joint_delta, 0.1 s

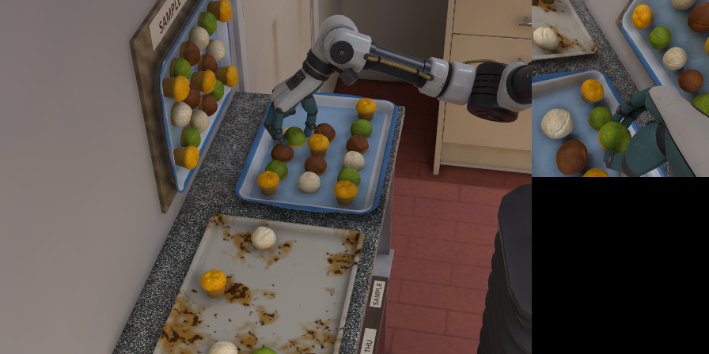R joints 21 43 91 57 -77 -22, 512 -431 85, 0 0 -100, 92 40 0, 37, tips 15 20 124, 24 71 125, 6 72 125, -10 41 59, -21 41 53. Torso joints 394. Base. Camera 363 918 1112, 12 -76 -64, -99 -11 -6

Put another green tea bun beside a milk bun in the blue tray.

R540529398528525451485t500505499i500498500m500497499r500499500l500500500 B500500500
